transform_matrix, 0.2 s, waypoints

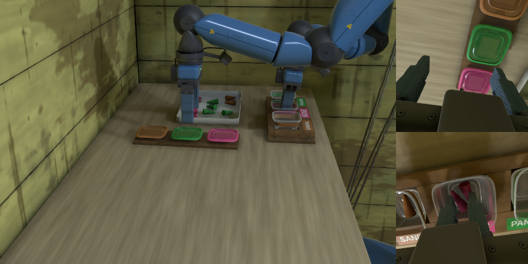R 349 -11 40, 12 0 -99, 1 -100 0, 21. L 600 215 107, 0 0 -100, 0 -100 0, 94. Base. Camera 444 1363 520, 11 -92 -38, -99 -12 -1
right matrix: 0.993 0.005 0.119 0.349 0.006 -1.000 -0.003 -0.011 0.119 0.003 -0.993 0.040; gripper: 0.021
left matrix: 1.000 -0.005 -0.001 0.600 -0.005 -1.000 -0.004 0.215 -0.001 0.004 -1.000 0.107; gripper: 0.094
base: 0.000 0.000 0.000

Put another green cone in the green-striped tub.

right matrix: 0.993 0.005 0.118 0.349 0.005 -1.000 -0.001 -0.011 0.118 0.002 -0.993 0.041; gripper: 0.031
